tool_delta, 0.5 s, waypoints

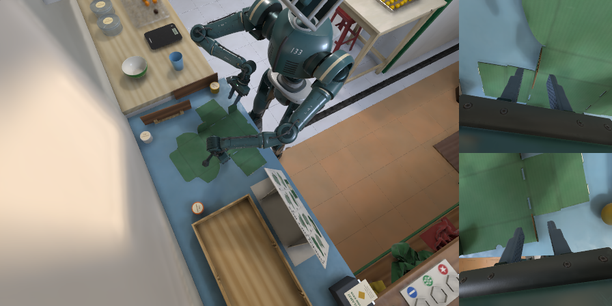R 15 1022 733, -37 89 -26, -59 -1 81, 40. L -36 1038 399, 16 98 11, -58 0 82, 40. Base. Camera 1129, 0 93 37, 100 0 0

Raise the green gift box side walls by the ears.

R481497534500533500495 L510500537501496500495 B500500500
